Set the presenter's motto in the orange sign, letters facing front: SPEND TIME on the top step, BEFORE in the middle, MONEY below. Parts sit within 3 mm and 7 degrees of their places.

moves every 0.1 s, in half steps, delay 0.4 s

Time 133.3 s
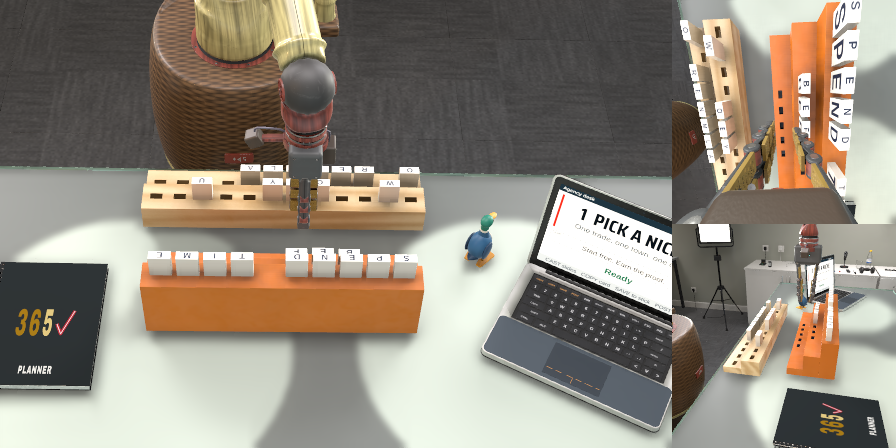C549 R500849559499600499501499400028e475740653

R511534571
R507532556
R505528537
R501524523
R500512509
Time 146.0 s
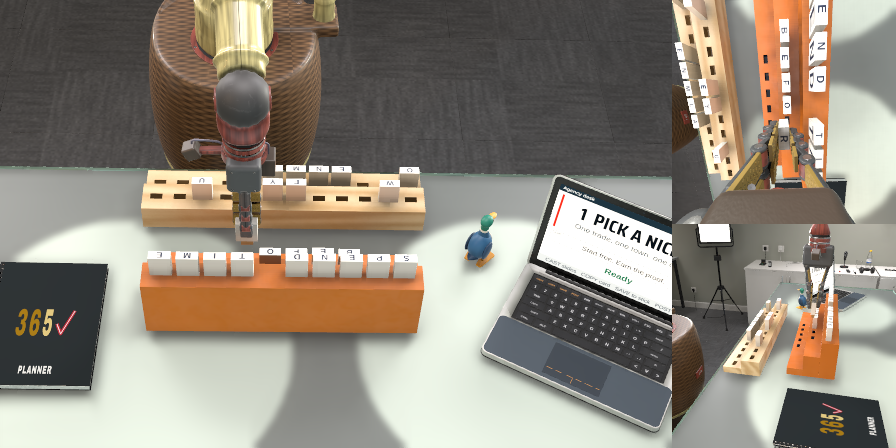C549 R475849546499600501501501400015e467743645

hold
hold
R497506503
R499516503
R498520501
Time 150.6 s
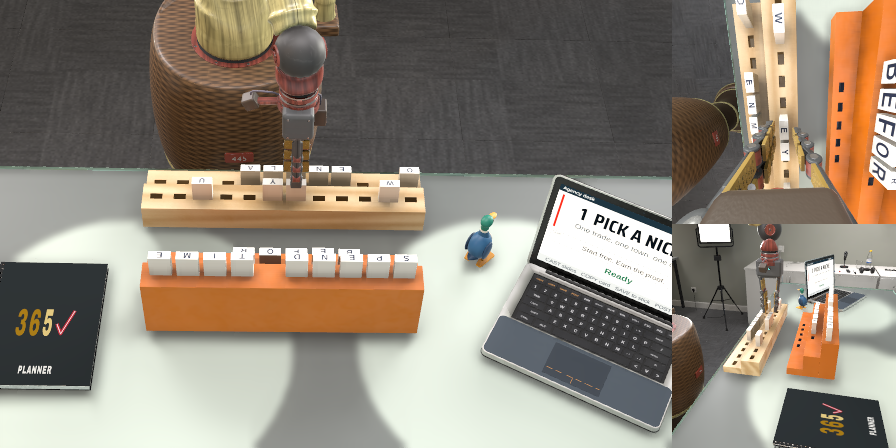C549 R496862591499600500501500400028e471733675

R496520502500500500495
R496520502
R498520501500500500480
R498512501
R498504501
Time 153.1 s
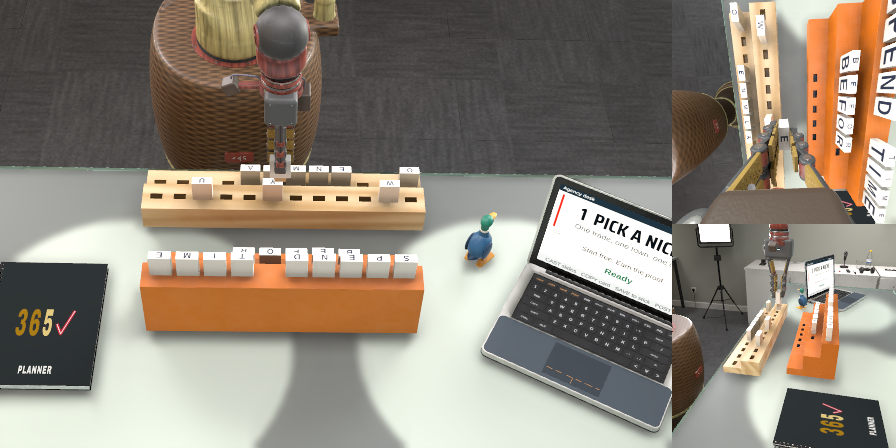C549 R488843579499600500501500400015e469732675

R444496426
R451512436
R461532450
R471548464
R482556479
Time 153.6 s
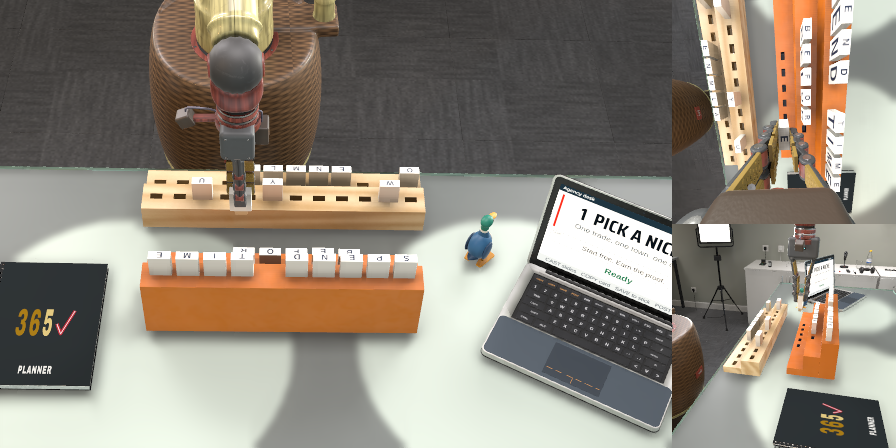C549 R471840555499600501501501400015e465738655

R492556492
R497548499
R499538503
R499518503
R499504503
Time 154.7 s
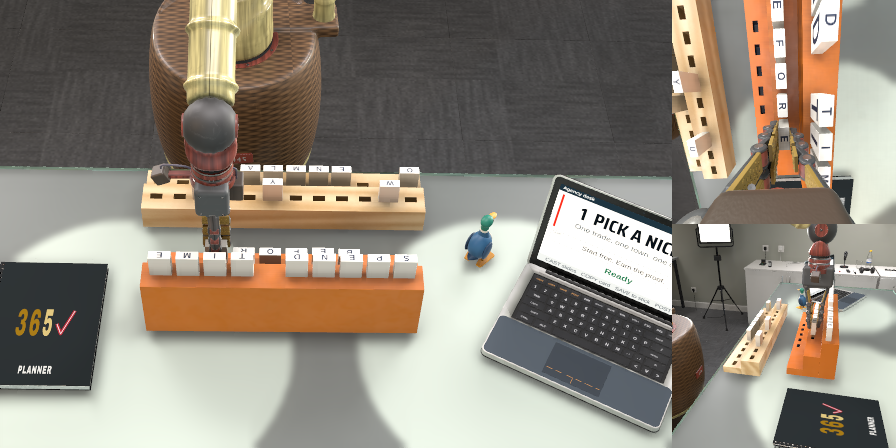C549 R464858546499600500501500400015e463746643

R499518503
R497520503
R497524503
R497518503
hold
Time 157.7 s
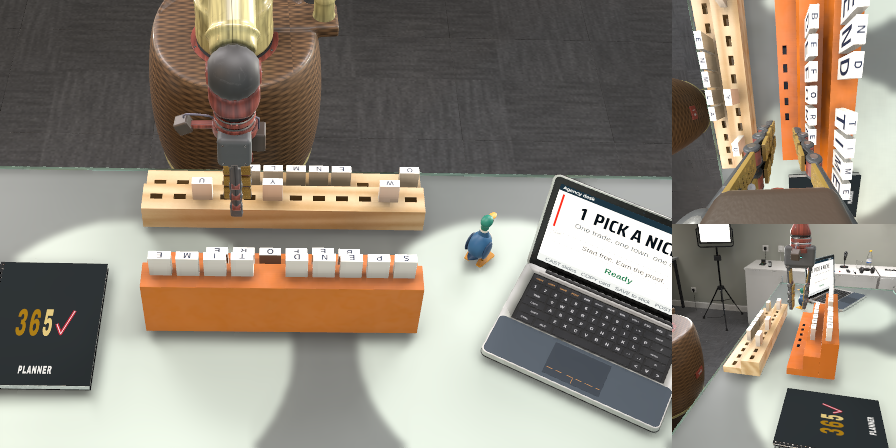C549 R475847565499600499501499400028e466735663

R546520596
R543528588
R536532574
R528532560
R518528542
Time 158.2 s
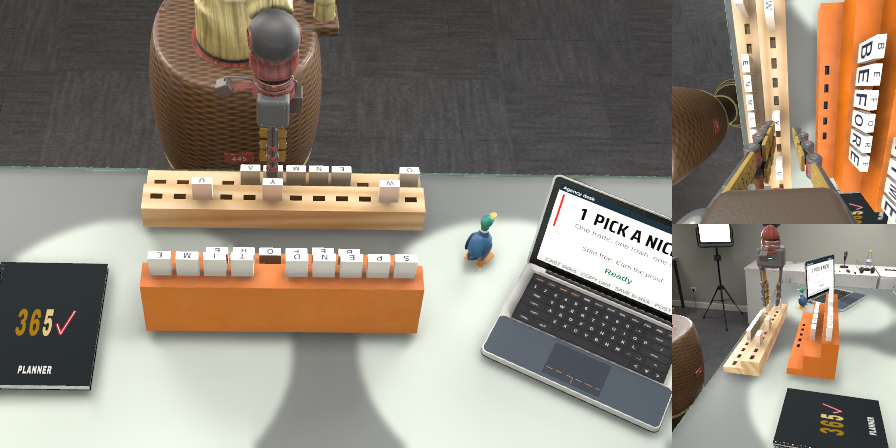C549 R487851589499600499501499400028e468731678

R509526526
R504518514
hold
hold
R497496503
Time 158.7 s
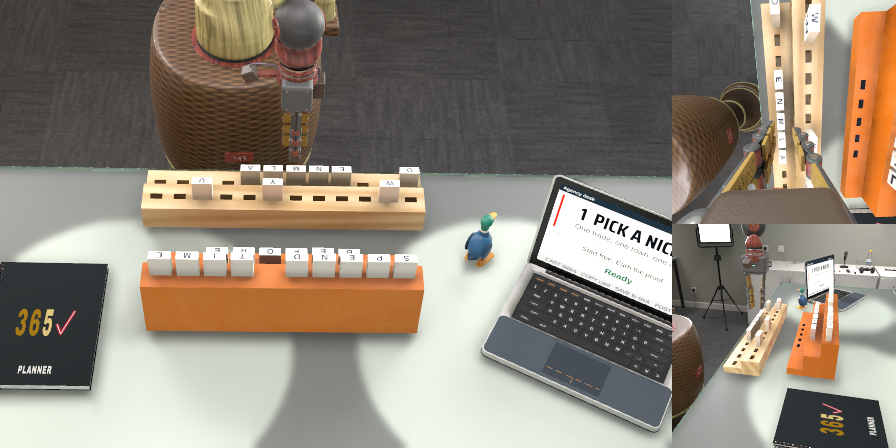C549 R496860605499600499501499400028e468731687

hold
R497502503
R498512501
R498524501
R498536501
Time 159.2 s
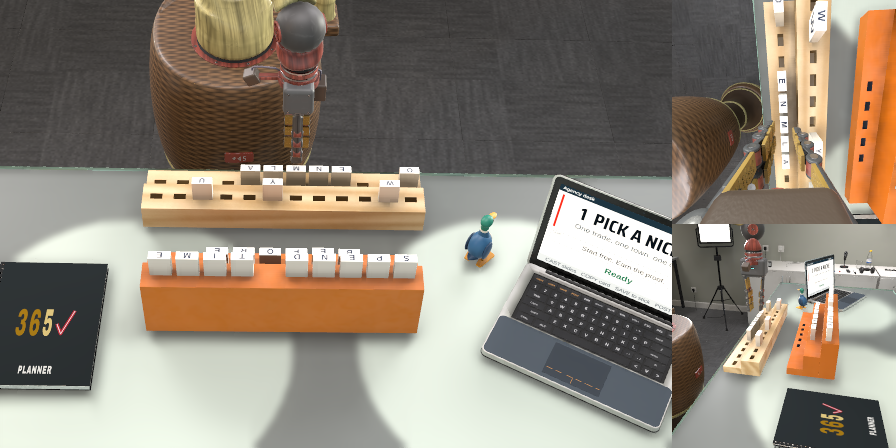C549 R496862606499600500501500400028e468731687

R496542502
R497546503
R497538503497500499495
R497530503
R497516503500500500480
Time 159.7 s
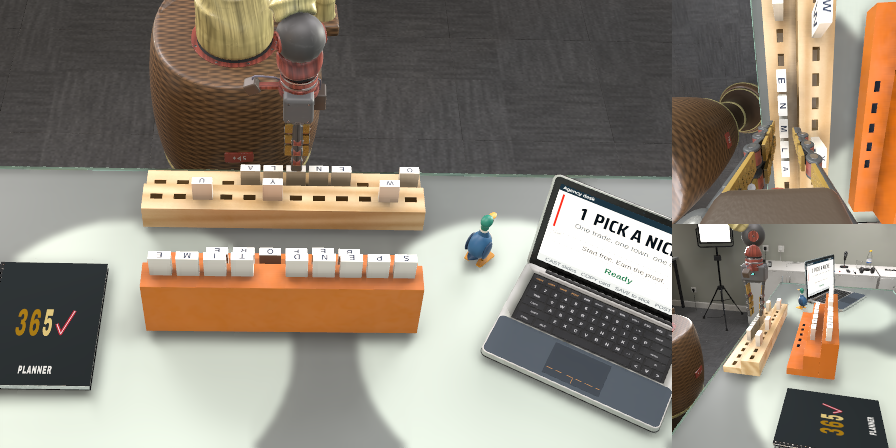C549 R496868606499600500501500400028e470732684

R497508503
R498502501
hold
hold
hold
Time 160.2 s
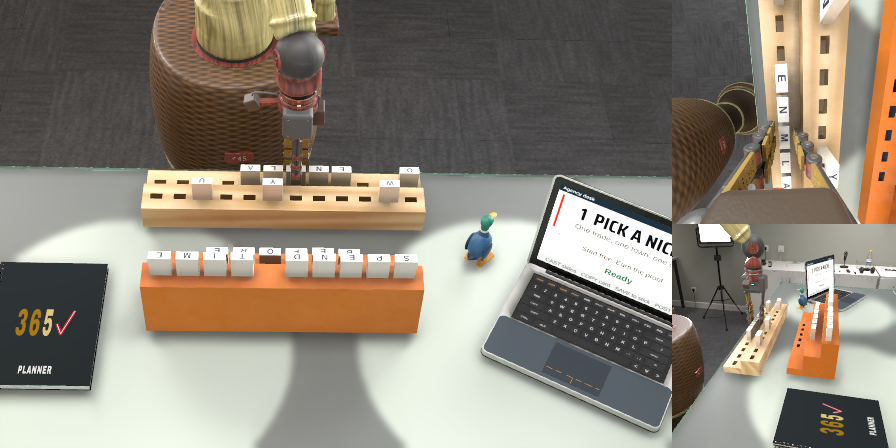C549 R496877606499600500501500400023e472735678

hold
hold
R499480503
R499462503
R497442503
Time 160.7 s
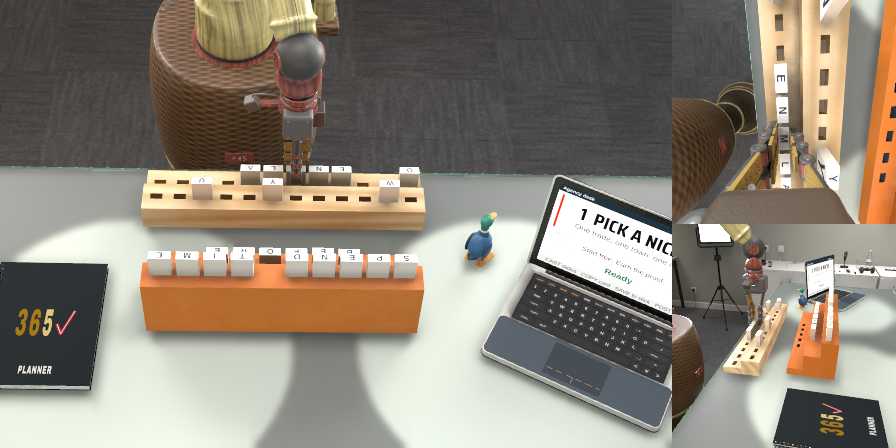C549 R496877606499600500501500400015e472735678

R498430501
R502424490
R509426474
R515444454
R521468438
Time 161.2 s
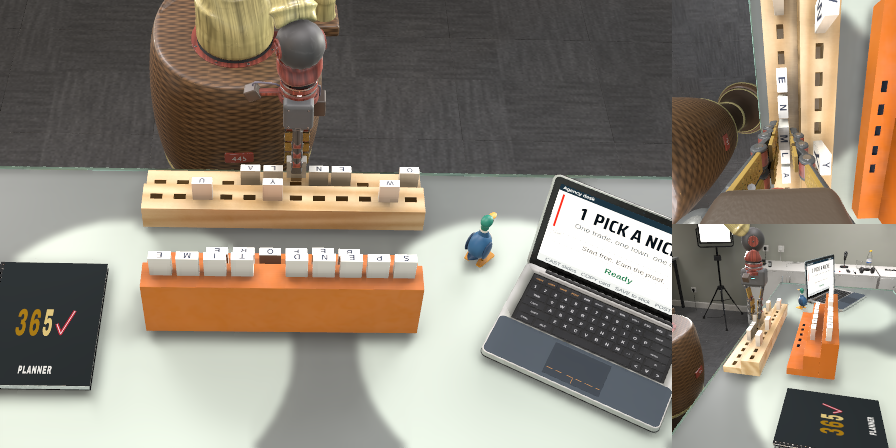C549 R496867606499600500501500400015e469732684

R528494420
R534510407
R536518402
R536522402
R533528409
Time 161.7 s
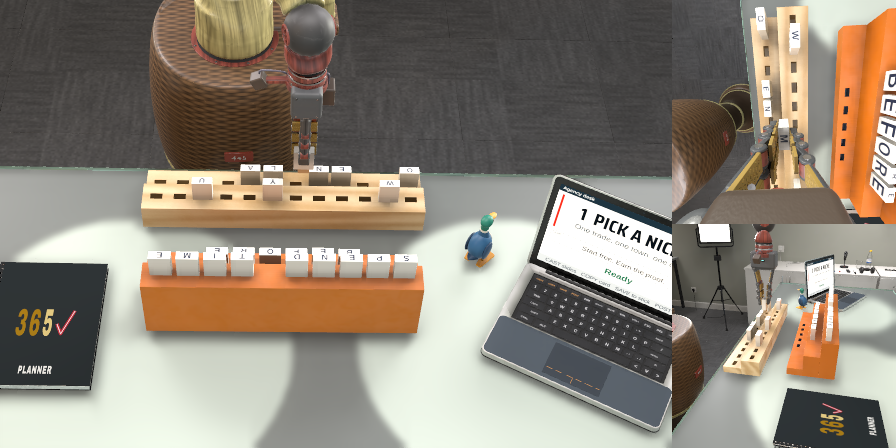C549 R501856592499600501501501400015e472732677

R528536418
R521536434
R517534449
R511528469
R504522485
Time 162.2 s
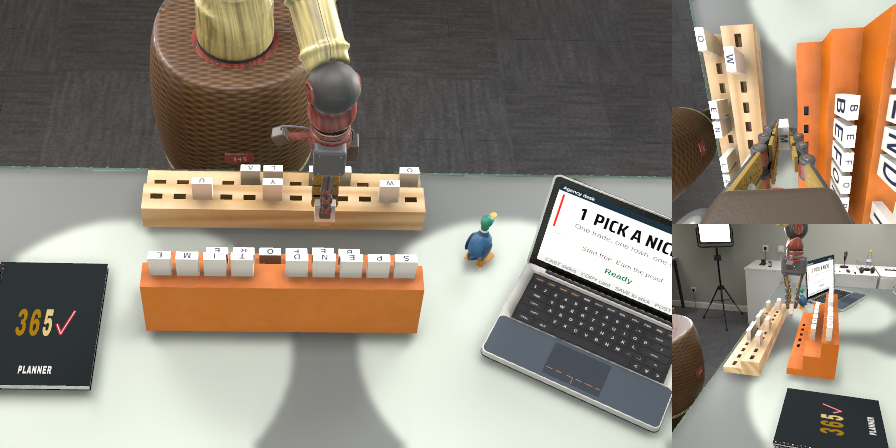C549 R510862569498600501501501400015e479740658

R500512496
hold
hold
hold
R496506502
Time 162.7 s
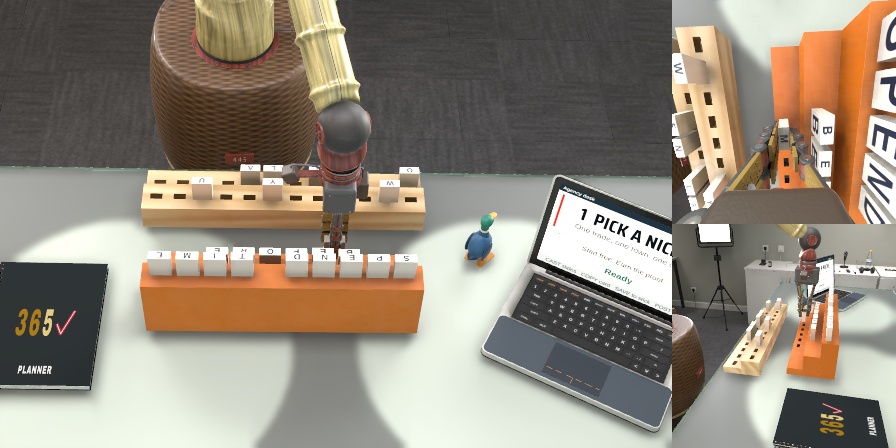C549 R513871559499600500501500400015e483748646

R496516502
R497520503499500498500
R497520503
R496522502
R496524502
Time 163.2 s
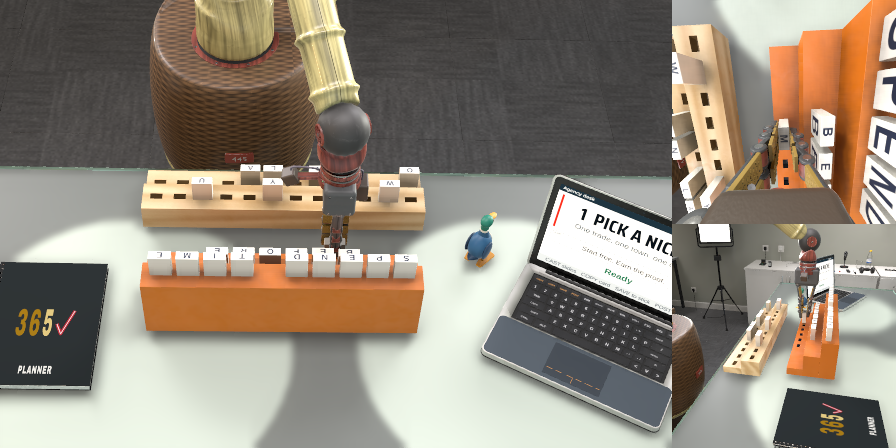C549 R513873559499600500501500400015e484749644

R498518501
R496514502
R496506502
R496500502
R496498502
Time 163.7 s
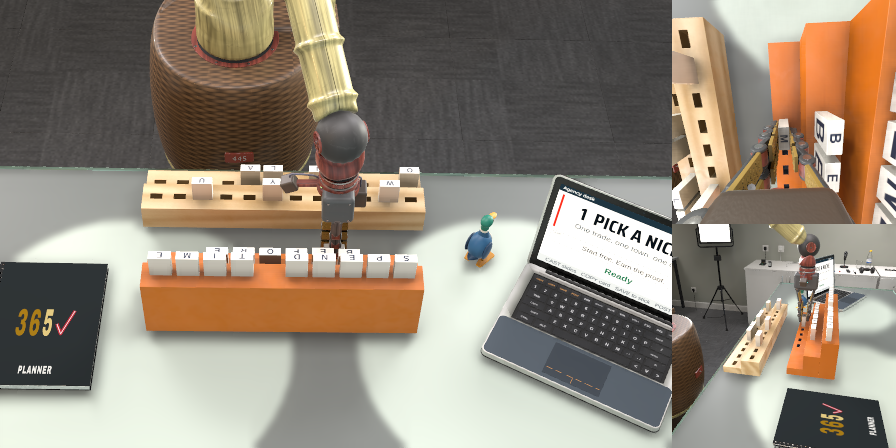C549 R513876559500600500501500400015e484750643

hold
hold
R497496503500500500500
hold
hold
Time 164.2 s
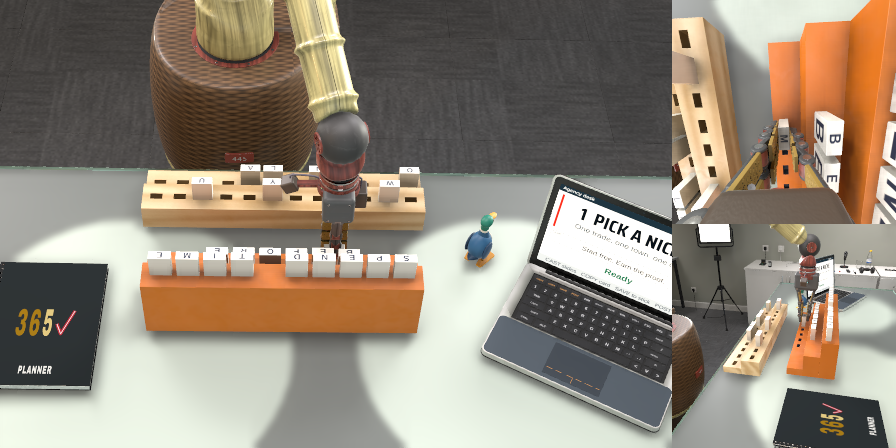C549 R513876559499600500501500400015e484750643

hold
R497496503500500500510
R497496503500500500506
hold
hold
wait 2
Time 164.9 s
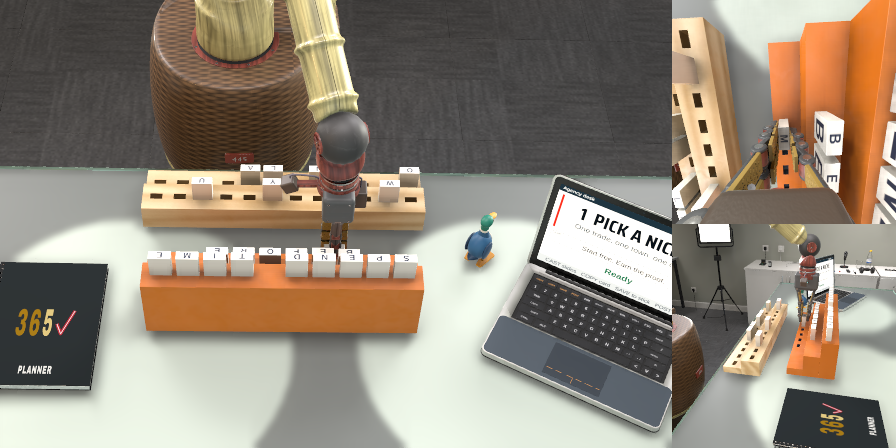C549 R513876559499600500501500400015e484750643

R498492501498500501507
R498480501
R499462503
R498446505499500498500
R503438512
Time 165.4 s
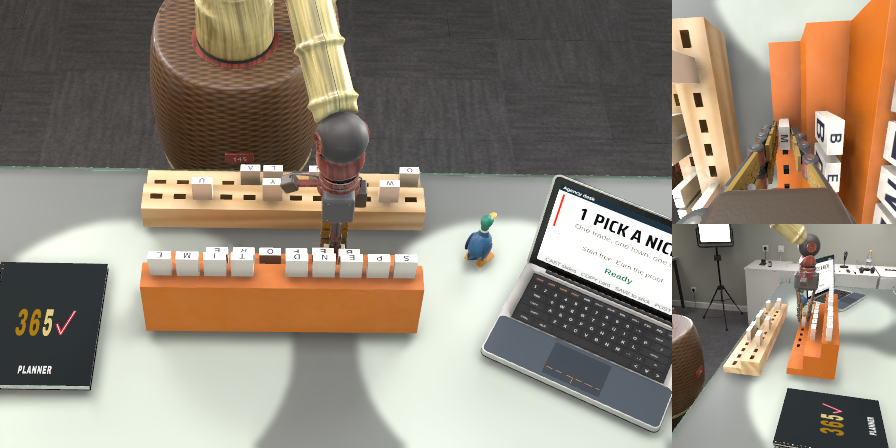C549 R513876559499600501501501400021e484750643

R511432521
R521438534
R532450549
R541468565
R550480574
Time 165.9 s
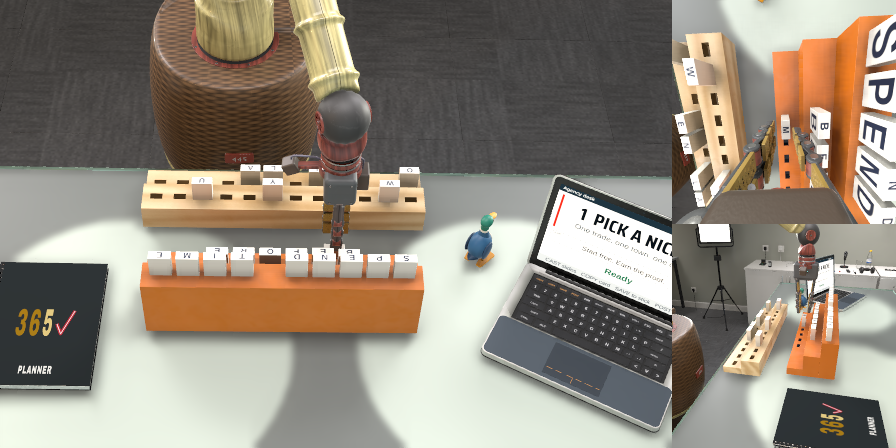C549 R514865560500600499501499400028e483746648

R555490581
R556494584
R557494586
R556494584
R555498581
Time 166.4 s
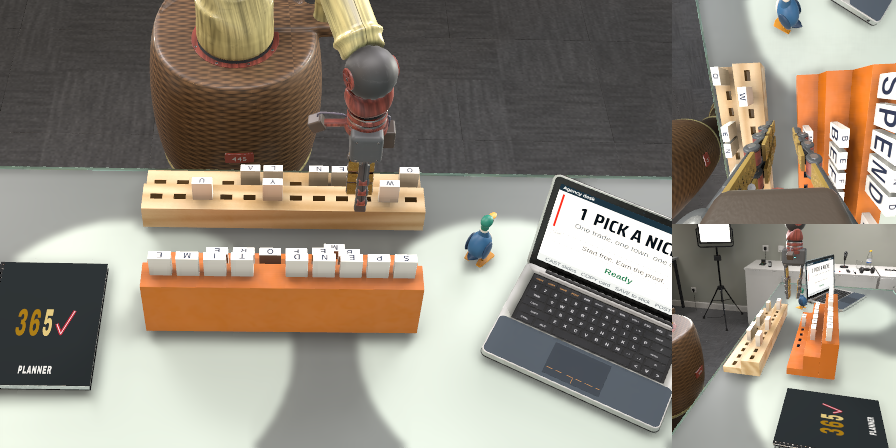C549 R527855577499600499501499400028e484738662

R550508574
R543514564
R533520551
R522518536
R511518521
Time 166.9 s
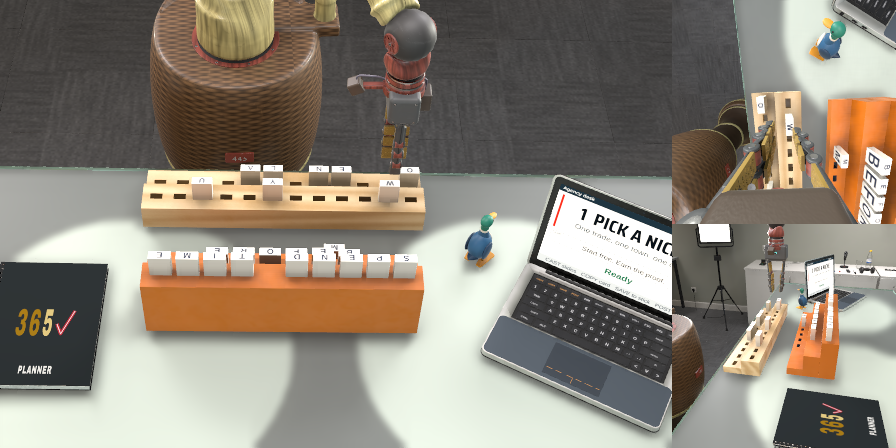C549 R541855596499600499501499400028e486736671

R503516512
R501508506
hold
hold
hold
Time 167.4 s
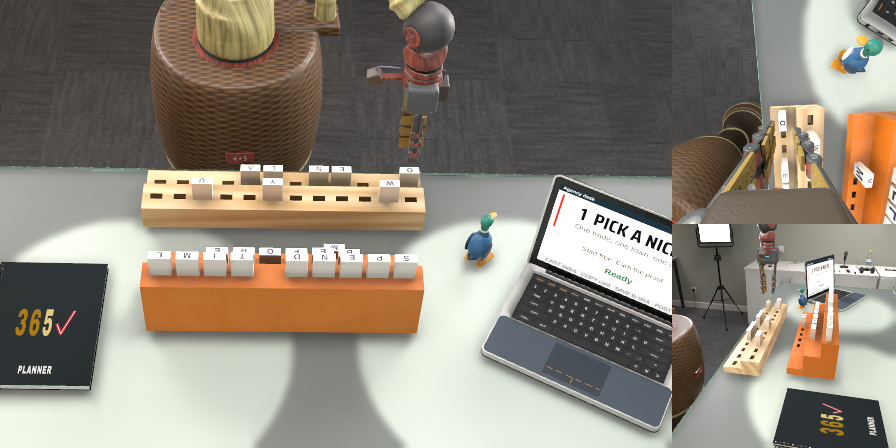C549 R548861606499600499501499400028e489736674

R496508502
R496518502
R497532503
R499540503
R499546503
R498542501500500500495
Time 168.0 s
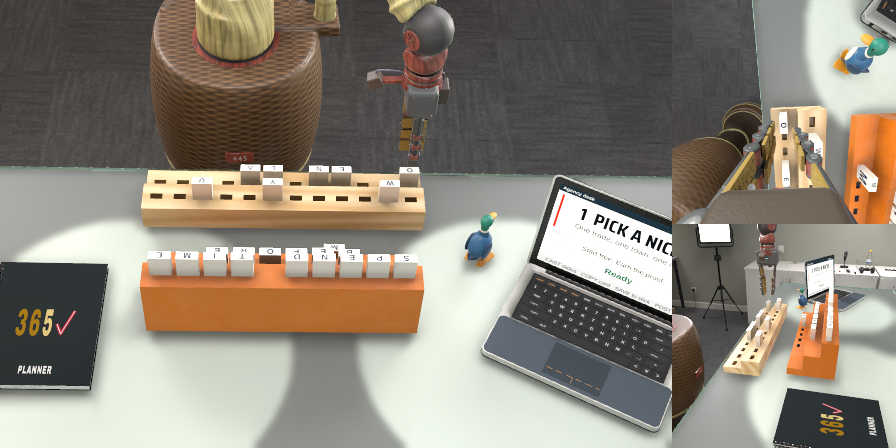C549 R549864606500600499501500400028e490737673

R496534502
R496522502500500500480
R497512503
hold
hold
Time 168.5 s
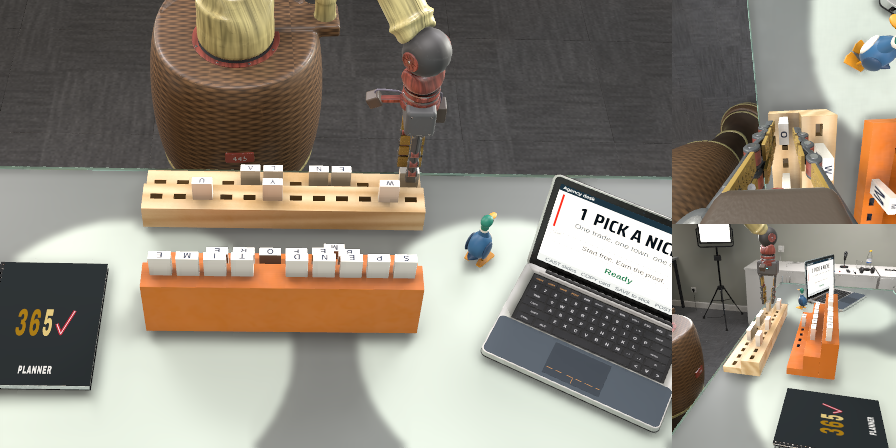C549 R549874606499600500501500400028e493740670

R499484503
R499468503
R498446501
R494430502
R489418494
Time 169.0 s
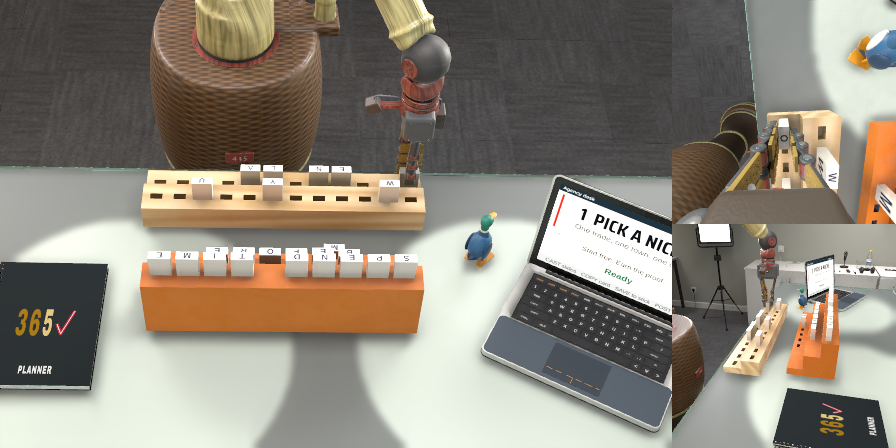C549 R549877606499600500501500400015e494741668

R479414483
R467418469
R456428458
R444444446
R435460437
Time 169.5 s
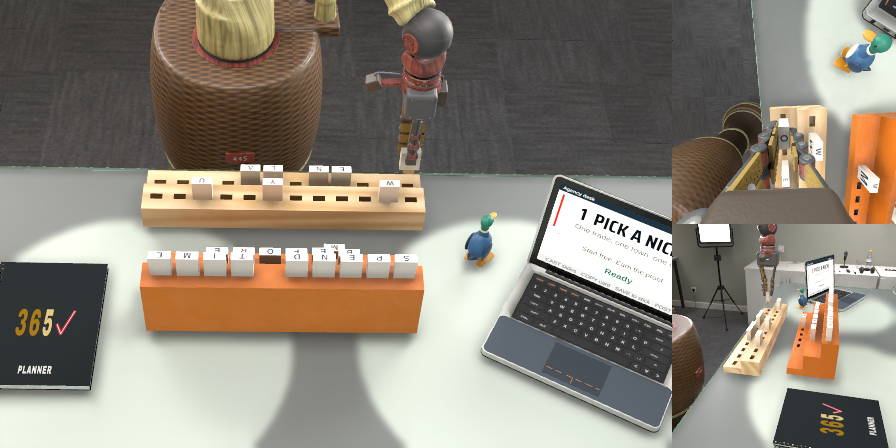C549 R548861605500600500501500400015e489737673

R431474432
R429484428
R428496429
R427504427
R427510427
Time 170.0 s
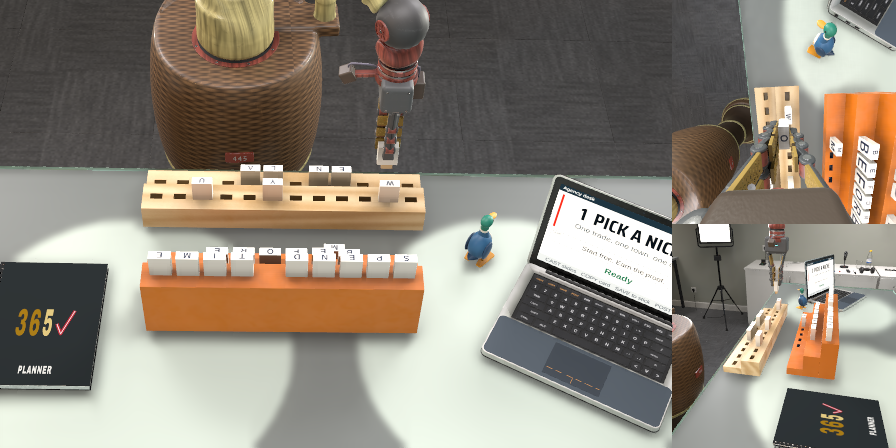C549 R534847592500600501501501400015e483734673

R427516427
R432526434
R440536443
R455550456
R467562469
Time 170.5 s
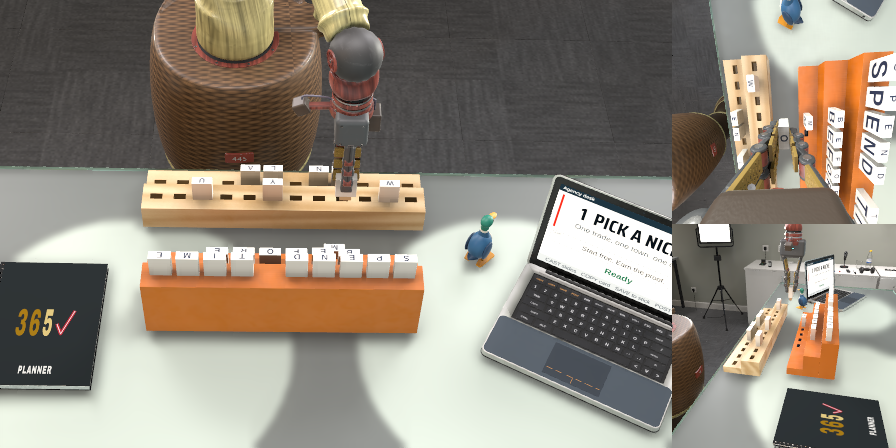C549 R516847572500600501501501400015e480736663

R479564483
R488560492
R494550501
R497538503
R499518503
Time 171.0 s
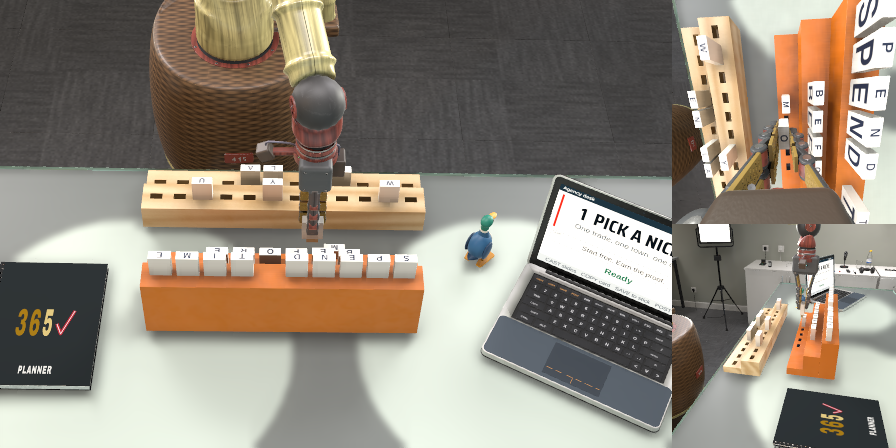C549 R503860559499600501501501400015e478742651

hold
hold
hold
R496506502
R496514502499500498500
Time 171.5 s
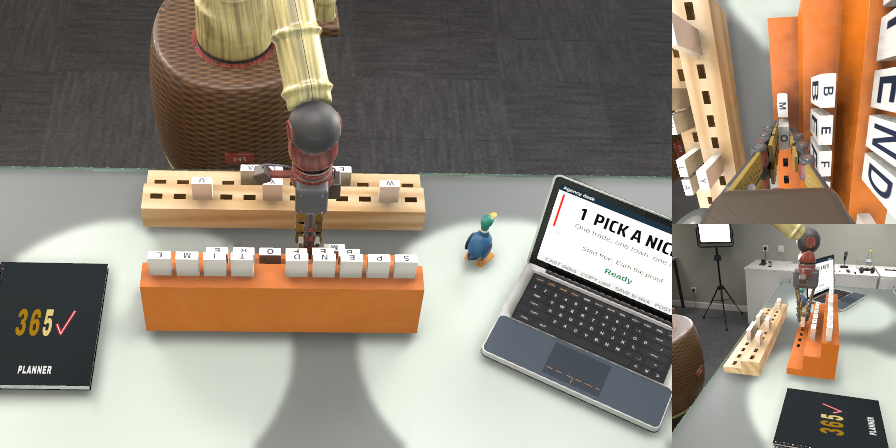C549 R502871558499600500501500400015e479746646

R497520503
R499520503
R498522501
R498522501
R496516502
hold
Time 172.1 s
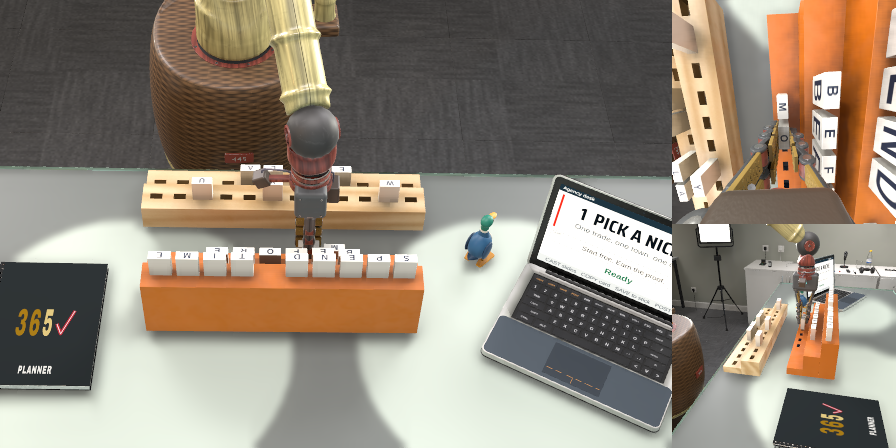C549 R502874559500600500501500400015e479747645

R496506502
R496498502
hold
hold
R497496503
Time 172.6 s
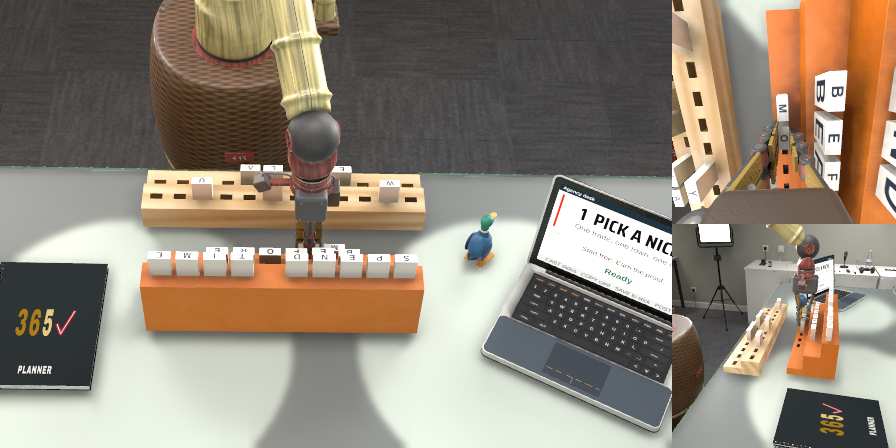C549 R502876559499600500501500400015e479749644

hold
R497496503500500500500
hold
R497496503500500500510
R497496503500500500506
